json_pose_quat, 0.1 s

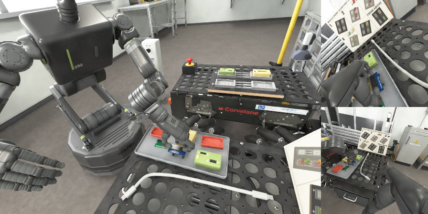R 518 -300 183, -9 46 -89, 94 32 7, 96, tips 15 -12 123, 21 106 124, 4 106 125, -13 107 122, -28 104 102. L 661 17 25, 0 0 -100, -93 -38 0, 23, tips 17 -20 106, 17 -73 107, 6 -45 67, -10 -41 59, -22 -41 54. Base. Camera 904 -235 473, -62 52 -59, 70 70 -12
{"right": {"position": [0.518, -0.300, 0.183], "rotation": [0.172, -0.557, -0.795, -0.165], "gripper": 0.096, "thumb": [0.015, -0.012, 0.123], "index": [0.021, 0.106, 0.124], "middle": [0.004, 0.106, 0.125], "ring": [-0.013, 0.107, 0.122], "little": [-0.028, 0.104, 0.102]}, "left": {"position": [0.661, 0.017, 0.025], "rotation": [0.000, 0.830, -0.557, 0.001], "gripper": 0.023, "thumb": [0.017, -0.020, 0.106], "index": [0.017, -0.073, 0.107], "middle": [0.006, -0.045, 0.067], "ring": [-0.010, -0.041, 0.059], "little": [-0.022, -0.041, 0.054]}, "base": [0.000, 0.000, 0.000]}

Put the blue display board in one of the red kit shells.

{"left": {"position": [0.682, 0.053, 0.031], "rotation": [0.000, 0.840, -0.543, 0.000], "gripper": 0.019, "thumb": [0.016, -0.023, 0.105], "index": [0.017, -0.069, 0.106], "middle": [0.006, -0.045, 0.066], "little": [-0.021, -0.041, 0.053]}}
